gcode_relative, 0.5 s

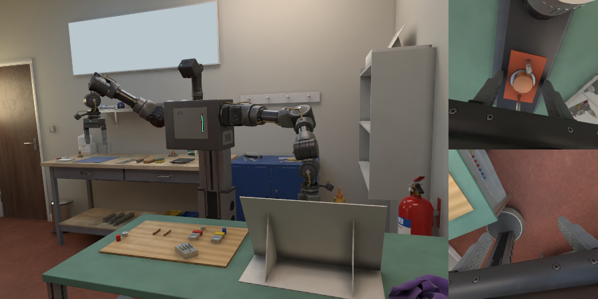R 454 -365 390, 0 0 -100, 0 -100 0, 110. L 381 702 88, 0 0 -100, 88 48 0, 64. Base. Camera 1630 1007 557, -87 -47 -14, -47 88 -4

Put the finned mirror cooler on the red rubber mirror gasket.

T2 G91 G1 X56.0 Y-76.0 Z35.2 A0.0 B-0.2 C-9.9 S64.0
